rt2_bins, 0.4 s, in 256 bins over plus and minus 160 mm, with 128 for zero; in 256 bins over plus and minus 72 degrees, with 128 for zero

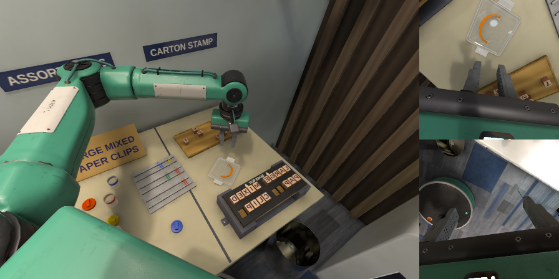R 346 -531 306, 0 0 -100, 0 -100 0, 110. L 554 131 106, -1 0 -100, -19 98 0, 27. Base. Head 22 45. Camera 128 29 561, 65 26 -71, 37 -93 0

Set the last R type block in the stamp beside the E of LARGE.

0 128 128 128 128 128 128 0 189 169 100 128 128 167 192 128 128 128 128 128
